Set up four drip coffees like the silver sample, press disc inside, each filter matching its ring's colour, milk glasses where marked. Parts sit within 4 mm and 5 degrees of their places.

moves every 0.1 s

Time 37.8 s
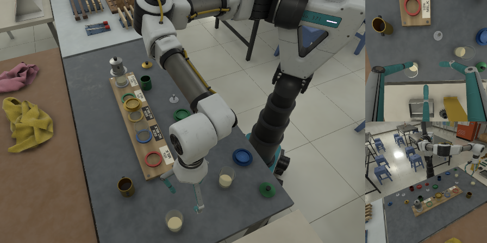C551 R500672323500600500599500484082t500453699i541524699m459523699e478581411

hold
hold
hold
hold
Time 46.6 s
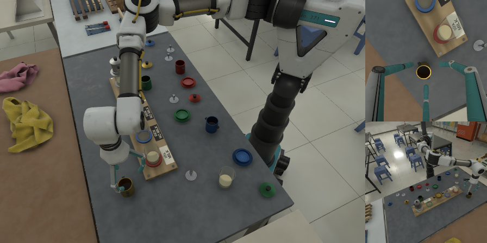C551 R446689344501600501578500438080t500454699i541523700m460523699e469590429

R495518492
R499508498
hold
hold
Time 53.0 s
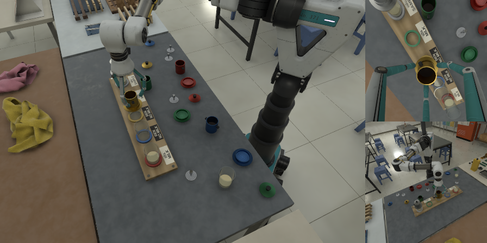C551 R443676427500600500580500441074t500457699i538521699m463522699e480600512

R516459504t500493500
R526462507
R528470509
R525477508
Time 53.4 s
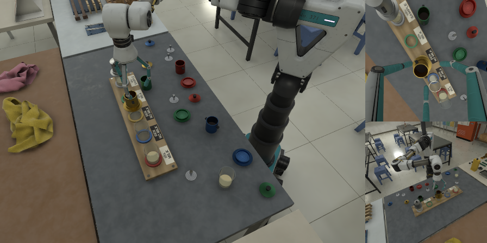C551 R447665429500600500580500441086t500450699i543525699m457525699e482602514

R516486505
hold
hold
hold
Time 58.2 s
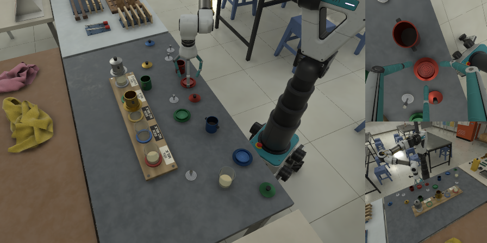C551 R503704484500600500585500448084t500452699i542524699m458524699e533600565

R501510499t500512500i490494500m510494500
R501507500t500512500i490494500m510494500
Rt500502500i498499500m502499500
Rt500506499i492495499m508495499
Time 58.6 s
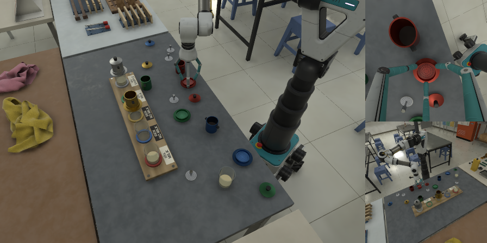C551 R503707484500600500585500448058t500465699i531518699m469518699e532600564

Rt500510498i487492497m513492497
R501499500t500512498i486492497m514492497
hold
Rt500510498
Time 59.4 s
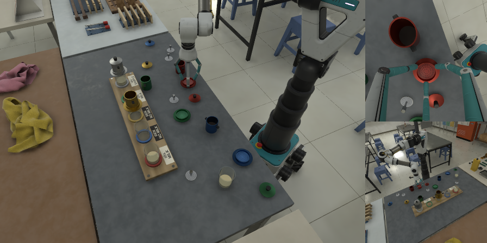C551 R503707484500600500585500448054t500467699i529517699m471517699e532600564

R496473483500501501500i489493498m511494498
R491465467500502501500t500507499i490493498m510494498
R486463451500503500500i490494498
R483465441500504500500
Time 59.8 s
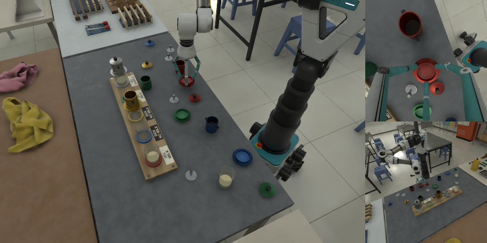C551 R501700478499600500585501447054t500467699i529517699m471517699e527598559

R481469435500504500500
R481473434500504500500
R481475432500504500500t500507499
R480477431499505500500
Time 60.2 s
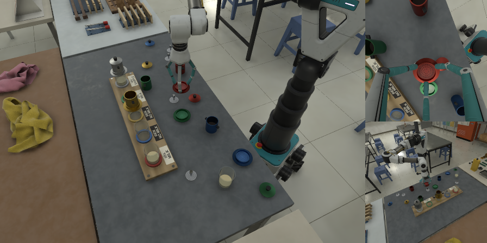C551 R493689455500600501582500443054t500467699i529517699m471517699e514594541

R480478431499505500500
R480480431499505500500
R480481431499505501500e481487435
R480483431500505501500
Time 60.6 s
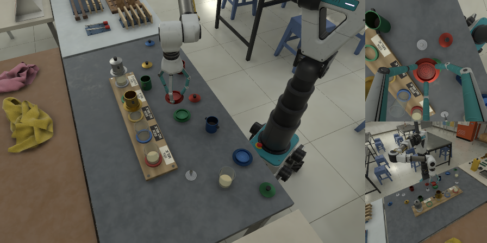C551 R486683433500600500579500438054t500467699i529517699m471517699e505590520

R480484430500504501500
R480485430500504500500
R480487430499504500500e496495430
R480488430499505501500e500496428
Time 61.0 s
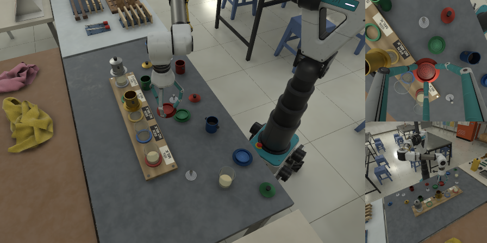C551 R480679413500600501576500435054t500467699i529517699m471517699e501587497

R480490430499505501500e504499425
R480491430499505501500
R480495431499505501500
R481499433499504501500
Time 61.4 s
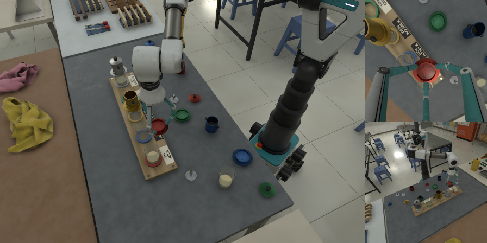C551 R471676388501600500572500430054t500467699i529517699m471517699e503587473

R484505444500504501500
R489510460
R494511478
R498508491499501501500
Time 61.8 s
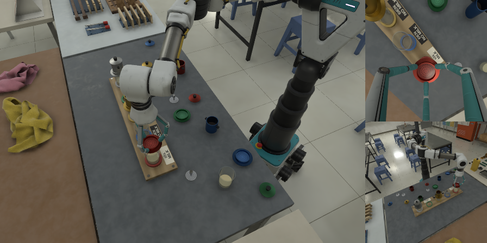C551 R467678373501600501569500428054t500467699i529517699m471517699e509592453

R500505498
hold
hold
hold
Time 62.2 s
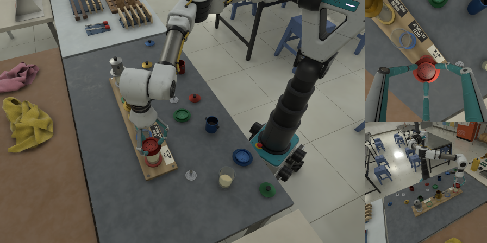C551 R466681371500600500569500428054t500467699i529517699m471517699e510593452

hold
hold
hold
R502498501
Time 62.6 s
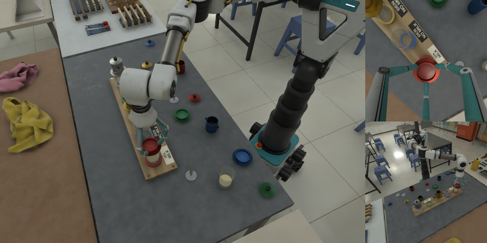C551 R466681371500600500569500428054t500467699i529517699m471517699e510593453

Re502497497
hold
hold
hold
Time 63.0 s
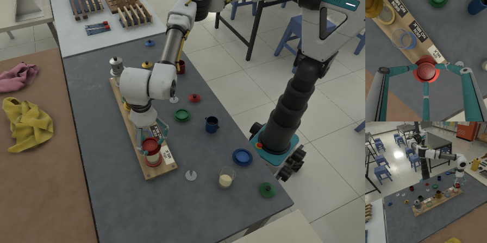C551 R466680372500600500569500428054t500467699i529517699m471517699e510592452

hold
hold
R503502500
R503505500
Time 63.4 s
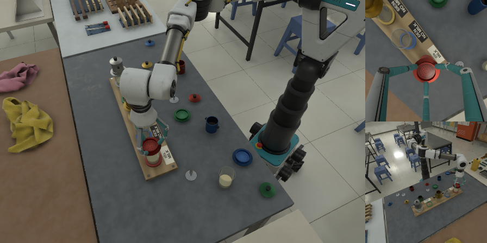C551 R466681372500600500569500428054t500467699i529517699m471517699e510592452

R503509501
R502510501
R502507501
R502504500
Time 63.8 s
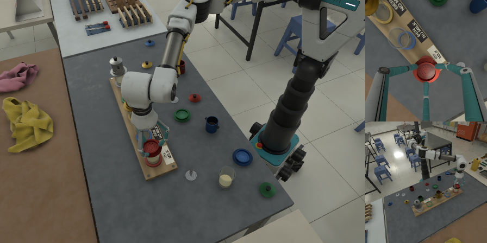C551 R466684372500600500569500428054t500467699i529517699m471517699e510594452

R502501500
hold
hold
hold
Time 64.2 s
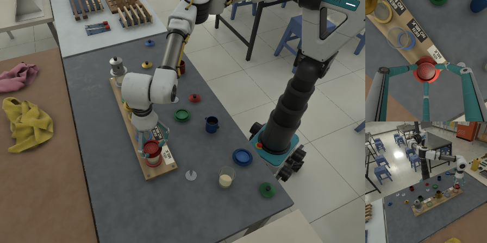C551 R466685372500600500569500428054t500467699i529517699m471517699e510594452

R502499501t500503499i495497499m505498499
R502500501t500501500i500500501m500500501
Rt500499500i501500500m499500500
R502498500t500498500i501501500m499501500
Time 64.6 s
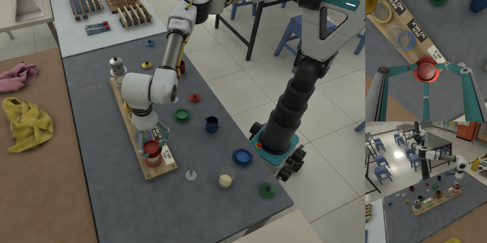C551 R466685372500600500569500428056t500466699i530518700m470518700e510594452

Rt500498500i502501499m498501499
R502495500t500497500i502501500m498501500
R504487499t500492500i507504500m493504500
R510480498t500489500i509505500m491505500
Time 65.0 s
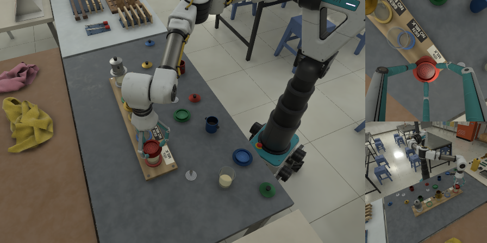C551 R466684372500600500569500428065t500461699i534519699m467519699e510594452

R526478492i507504500
R543481487m496502500
R558486481e501488498
R566492478e503491494
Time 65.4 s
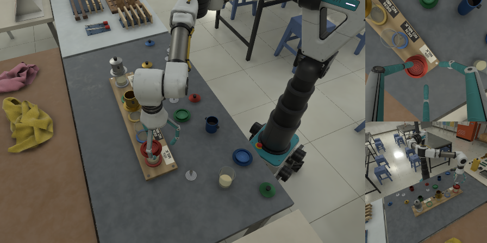C551 R477678368500600500569500428081t500453699i540523699m460523699e509590454

R570497477e506492489
R571501477e507496485
R571502476e510497481
R572506477
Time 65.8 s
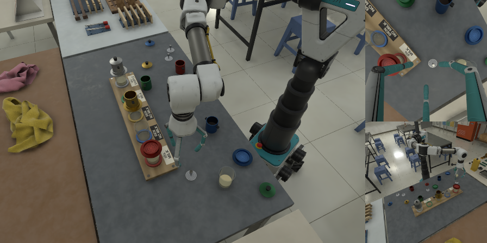C551 R499678360499600500569500428081t500453699i540523699m460523699e511587450

R570507476
R570510477
R568514478e517507471
R563517479e518507472
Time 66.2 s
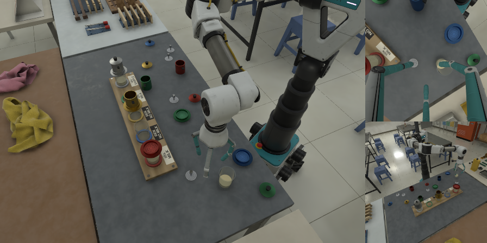C551 R518681353500600500569500428081t500453699i540523699m460523699e516588442

R549520484
R533519490
R517515496
hold
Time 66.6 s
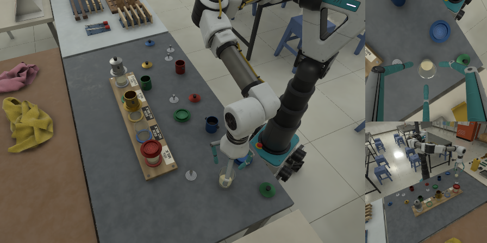C551 R534688348500600500569500428081t500453699i540523699m460523699e520591436

hold
hold
hold
hold
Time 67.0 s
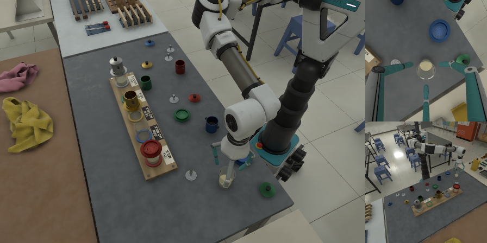C551 R534688347500600500569500428081t500453699i540523699m460523699e520591436

hold
R501500500
hold
hold
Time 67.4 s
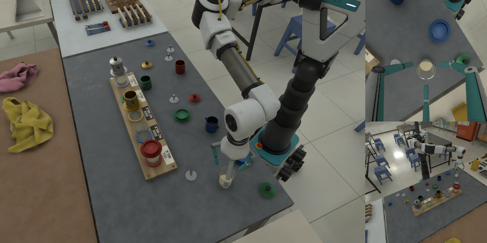C551 R534689347500600500569500428081t500453699i540523699m460523699e520592436

hold
hold
R501511500t500506500i495497500m505497500
R501522500t500511500i490494500m510494500
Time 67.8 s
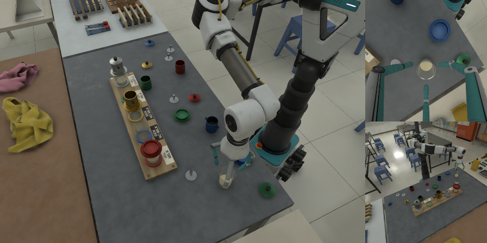C551 R534689347500600500569500428079t500454699i540523699m460523699e520592436

R501526500t500512500i490494500m510494500
R501521500t500512500i490494500m510494500
R501512500t500501500i499500500m501500500
Rt500504499i494497499m506497499
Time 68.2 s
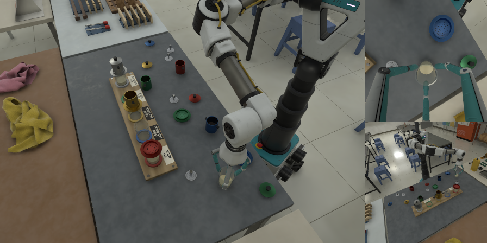C551 R534696347500600500569500428054t500467699i529517699m471517699e520597435

Rt500507498i489494497m511494497
Rt500510498i486492497m514492497
hold
hold
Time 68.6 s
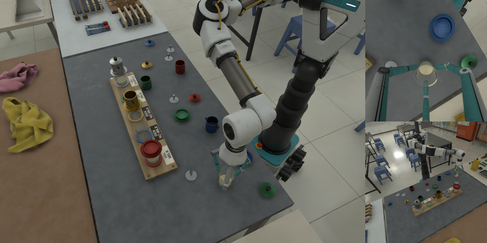C551 R534697347500600500569500428051t500468699i528516699m472516699e520597435

R499490505
R496482512
R489472526e482481524
R483468540500499500500e475476538
